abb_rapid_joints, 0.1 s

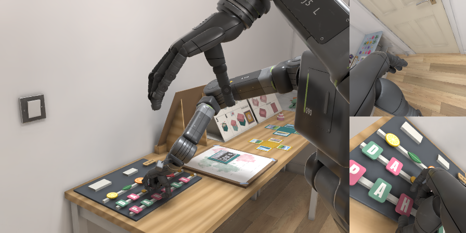R joints 66 42 -103 94 30 -75 114, 488 -259 23, 0 0 -100, 77 -64 0, 31, tips 16 15 107, 16 79 108, 6 43 74, -10 40 66, -22 39 59. L joints 94 59 -49 113 79 -107 46, 419 285 494, 0 0 -100, -100 0 0, 96, tips 15 12 123, 21 -106 124, 4 -106 125, -13 -107 122, -28 -104 102. Torso joints 386. Base. Camera 473 798 609, -4 -96 -27, -100 5 0
T_ROB_R: MoveAbsJ [66.4,41.6,-102.9,94.0,30.3,-74.5,113.7], vmax, fine, tool0;
T_ROB_R: g_MoveTo 30.7;
T_ROB_R: Set_thumb [16.1,15.3,107.1];
T_ROB_R: Set_index [16.0,78.5,107.6];
T_ROB_R: Set_middle [5.9,43.5,74.3];
T_ROB_R: Set_ring [-10.1,39.8,65.7];
T_ROB_R: Set_little [-21.7,38.7,59.3];
T_ROB_L: MoveAbsJ [94.4,58.9,-49.5,112.5,79.0,-106.7,46.2], vmax, fine, tool0;
T_ROB_L: g_MoveTo 96.0;
T_ROB_L: Set_thumb [15.0,12.0,123.1];
T_ROB_L: Set_index [21.1,-105.7,124.2];
T_ROB_L: Set_middle [4.0,-106.2,125.3];
T_ROB_L: Set_ring [-12.5,-106.9,121.5];
T_ROB_L: Set_little [-28.1,-104.4,102.2];
Set_torso [385.5];
Set_base [0.0,0.0,0.0];

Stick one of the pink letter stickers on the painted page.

T_ROB_R: MoveAbsJ [66.3,42.0,-103.0,94.4,30.1,-74.5,113.7], vmax, fine, tool0;
T_ROB_R: g_MoveTo 31.0;
T_ROB_R: Set_thumb [16.2,15.2,107.7];
T_ROB_R: Set_index [15.9,78.4,108.0];
T_ROB_R: Set_middle [5.9,43.5,73.5];
T_ROB_R: Set_ring [-10.1,40.3,65.5];
T_ROB_R: Set_little [-21.5,38.6,59.3];
Set_base [0.1,-0.1,0.0];
